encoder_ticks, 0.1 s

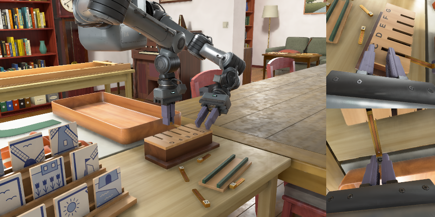R joints 95 49 -119 129 -68 -13 11, 337 -228 60, 1 -1 -100, -41 -91 0, 11. L joints 60 -8 -74 48 -52 15 -151, 477 -262 76, -20 -82 -54, -97 24 0, 27. Torso joints 387. Base. Camera 751 -1205 398, -39 88 -26, 92 40 -2
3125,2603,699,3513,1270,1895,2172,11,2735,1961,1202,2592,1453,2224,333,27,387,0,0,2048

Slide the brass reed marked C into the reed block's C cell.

3132,2605,695,3495,1273,1895,2157,0,2727,1956,1182,2576,1455,2205,327,27,387,0,0,2048
